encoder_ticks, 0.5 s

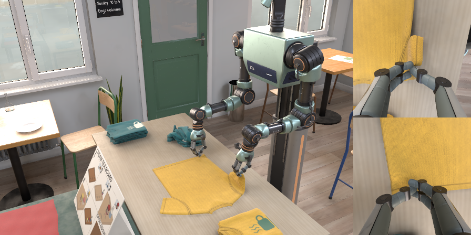R joints -5 -8 92 5 -82 0, 409 -141 33, 9 22 -97, 100 -3 9, 0, tips 0 1 140, 12 0 143, -12 1 144. L joints -17 -8 112 1 -89 -3, 345 169 79, 10 -15 -98, -99 -1 -10, 0, tips 0 4 142, 12 -6 144, -12 -7 145. Torso joints 858. Base. Camera 1164 1260 1035, -37 -82 -43, -91 42 -4
1993,1962,3092,2110,1120,2044,0,0,1,140,12,0,143,-12,1,144,1850,1956,3321,2064,1039,2016,0,0,4,142,12,-6,144,-12,-7,145,858,0,0,2048

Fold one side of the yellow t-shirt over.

2008,1963,3086,2109,1099,2049,0,0,-6,144,12,6,146,-12,5,146,1895,1963,3316,2073,996,2026,0,0,-10,133,12,7,138,-12,7,138,858,0,0,2048
